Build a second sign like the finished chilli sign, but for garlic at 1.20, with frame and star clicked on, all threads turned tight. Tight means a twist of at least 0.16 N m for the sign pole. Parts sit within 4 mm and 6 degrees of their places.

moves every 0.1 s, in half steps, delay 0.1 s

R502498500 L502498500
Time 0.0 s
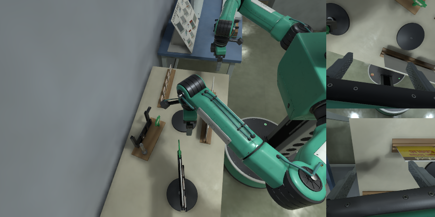C558 R558698439500600499494499400110e596656523 L511676336500600500507500600110e570633264

R502496500 L502496500
R502488500e498490498 L502488500e496490502
R502476500e498478498 L502476500e498478502
R504466500e498468498 L504464500e498468502
R504458500e498462498 L504456500e496462504
R502448500e498454498 L502448500e496456504
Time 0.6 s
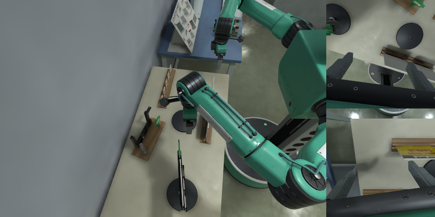C558 R558693439500600499494499400110e596652524 L511671336500600500507500600110e570628264

R502444500e496452496 L502446500e496454504
R502446498e496454496 L502448500e498456504
R502456498e498460498 L502456500e498462504
R502464500e498466498 L502464500e496466502
R502462500e498464498 L502462500e496464502
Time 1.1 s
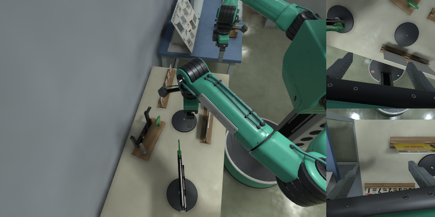C558 R558678439500600499494499400110e596637523 L511657336500600500507500600110e570614265

R502458500e498460498 L504458498e498460502
R504460500e498462498 L504458498e498462502
R504462500e498464498 L504460500e496464502
R502456500e498462498 L502458500e496462504
R502458500e498462498 L502460500e496462504
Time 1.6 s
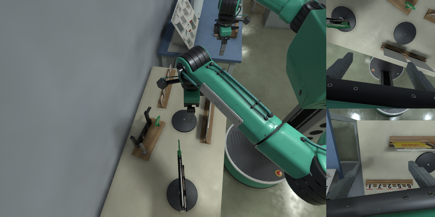C558 R558668439500600499494499400110e596626523 L511646336500600500507500600110e570603265

R502460500e498462498 L502460500e496462504
R502460500e498462498 L502460500e496464502
R502458498e498462498 L504458500e496462502
R502458498e498460498 L504458500e496460502
R502456500e498458498 L502456500e496458504
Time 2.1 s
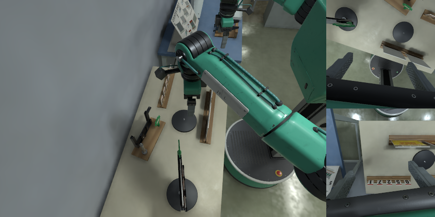C558 R558658439500600499494499400110e596618523 L511636336500600500507500600110e570594265

R504458500e498460498 L502458500e496460504
R504464500e498464498 L504464500e496464502
R502476500e498470500 L504474500e496470500
R502486500 L502486498
hold
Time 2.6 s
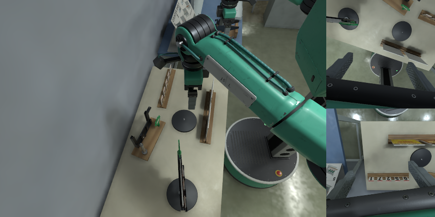C558 R558648439500600499494499400110e596607523 L511626336500600500507500600110e570583264

hold
hold
hold
hold
B501502499
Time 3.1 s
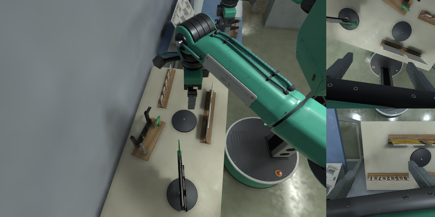C558 R558648439500600499494499400110e596606524 L511626336500600500507500600110e570583264

B504508495
B509516490
L499500494 B515524486
B519532481
B523539477
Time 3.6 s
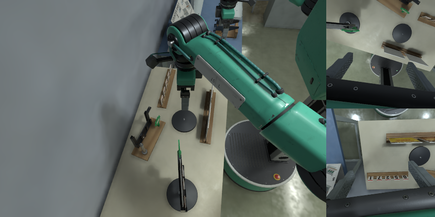C558 R554648434500600499490499401110e596606516 L503626334500600500511500599110e558583259

B527545473
B531550470
B533554468
B534556466
B535557465
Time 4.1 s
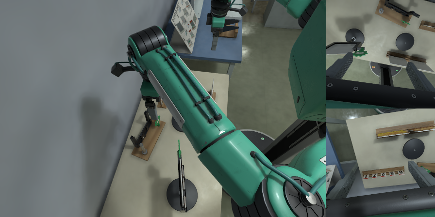C558 R544648422500600499480499402110e594607502 L482626327500600500521500598110e533583249

B535558465
B535557466
B533554467
B531551469
B528547472
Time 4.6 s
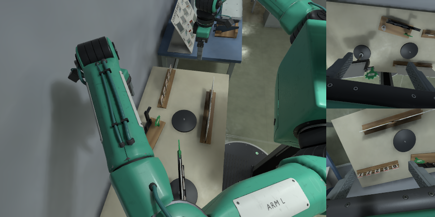C558 R528648408500600499467500406110e589606482 L455626323501600500534500594110e495583238

B525541476
B520534480
B516527484
B511519489
B506510494
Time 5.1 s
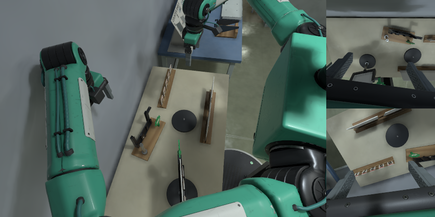C558 R518647401500600499459500409110e584606467 L437626321501600500541500591110e467583234

hold
hold
hold
hold
hold
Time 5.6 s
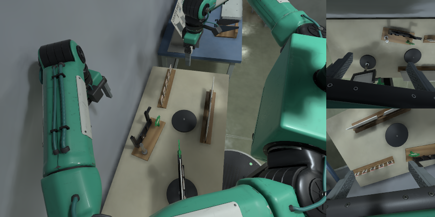C558 R518647401500600499459499409110e583606467 L437625322500600500542500591110e466583234

hold
hold
hold
R493508486500500500460 L502498477
R478520471500498500460 L499498449
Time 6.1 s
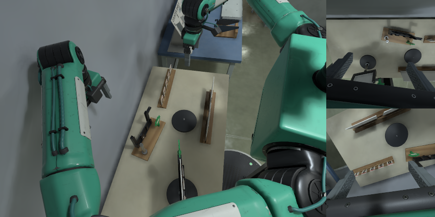C558 R517648401500600499459499409108e583606467 L437626322500600500542500591110e466583234

R459534451500496500460 L493500416
R446544435500494500470 L491500390e525514417
R437552426501492502500 L491498374
R436556423501490502500 L493498369
R435558421500486500500e405522447 L494498375
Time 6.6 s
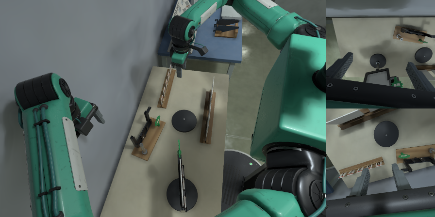C558 R504660386500600500464500407046e565610460 L434626295500600500542500591110e472587214

R433558422500484500500 L496498383e540524425
R434558424499484503500 L498498404e535518441
R434560424499484503500 L498498427e526514459
R434560424499482503500 L499498451
R432560425501482502500 L501496472
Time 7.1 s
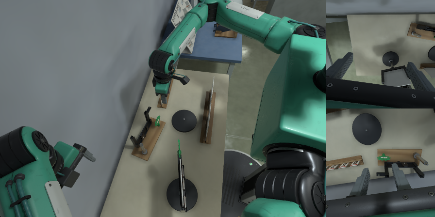C558 R485677364501600500478500402046e540617443 L432626268500600500542500591110e483593194

R434560424501484502500 L502498490
R434558424499486503500 L502498499
R435560426499488503500
R436560427499492503500 L505496502
R440558432499494503500
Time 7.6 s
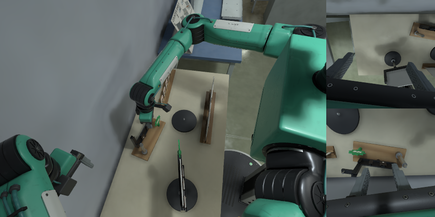C558 R466694342501600500491500400046e523627420 L432626265500600500542500591110e485594192

R447556440499494503500
R458550454
R472542467
R484528481
R495518494500500500500
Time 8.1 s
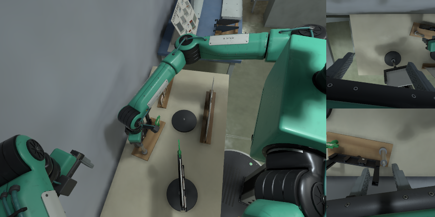C558 R454708328500600500494500400046e515636398 L432626265500600500541500591110e485594192

R498508501
hold
R503498501
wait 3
R504496503 L505496502
R505496502
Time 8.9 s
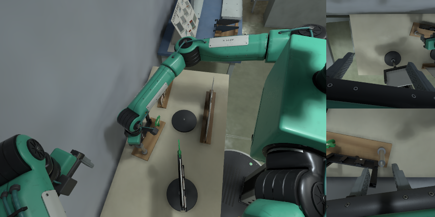C558 R453710328500600500494500400046e515637397 L432626265500600500541500591110e485594192

R505496502 L505496502
L505496502
hold
hold
R499516498498500501494
R498536496
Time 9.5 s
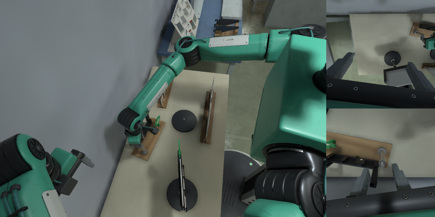C558 R454709328500600500494500400046e515637398 L433625265500600500541500591110e485594192

R500548496
R502552499
R503554501
R503552501
R503538501
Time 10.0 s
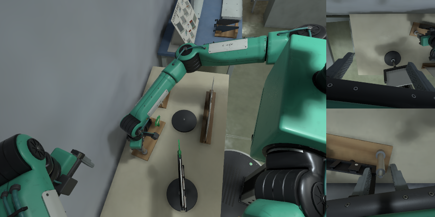C558 R453722327500600500494500400040e516644394 L432625265500600500541500591110e485594192

R503522501501500502496
R503510501
R503506501
hold
hold
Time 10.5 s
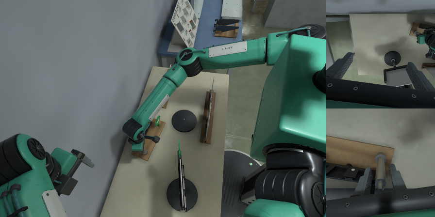C558 R453729327500600500494500400036e516647392 L433625265500600500542500591110e485594192

R504496500500500500464
hold
R503498501
hold
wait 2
R503480501
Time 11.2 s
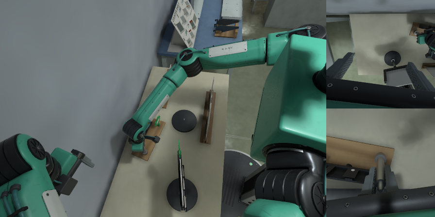C558 R453729327500600500494500400017e516647392 L433625265500600500541500591110e485594192

R504462503
R505458504
R511462508500498500500
R529468521500492500500
R550472540500484500500
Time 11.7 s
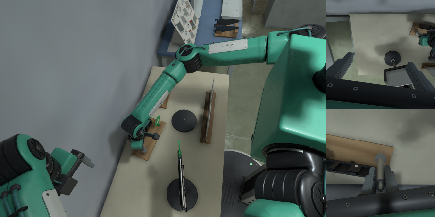C558 R454722328500600500495500400017e516643395 L432625265500600500542500591110e485594192

R572476562500470500500
R589478578499456498500
R599480584499442498500
R602484585499432498500
R601486583502434499500
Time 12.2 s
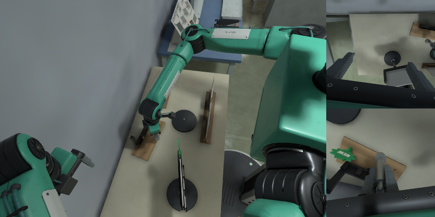C558 R476715347499600499535500406017e528635426 L433625266500600500542500591110e485594192

R601488583502440499500
R598490580501454497500
R590494575501468497500
R577502562500482500500
R559508549500492500500
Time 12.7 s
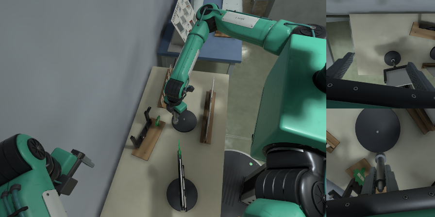C558 R499713367499600500570500429017e543630445 L433625265500600500541500591110e485594192

R538512530
R519514515
R509508504
hold
hold
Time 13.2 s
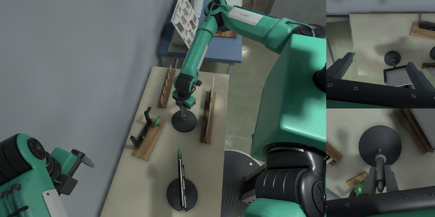C558 R508716374500600500573500431017e552631451 L432625265500600500541500591110e485594192

hold
R505508504
R508518507
R508522507
R508522507
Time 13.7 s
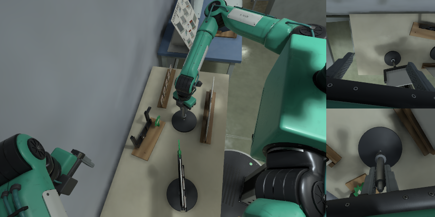C558 R508719375500600500573500431017e553632452 L433625265500600500542500591110e485594192

R507520505
R506516504
R504512503
R504510503
R503508501
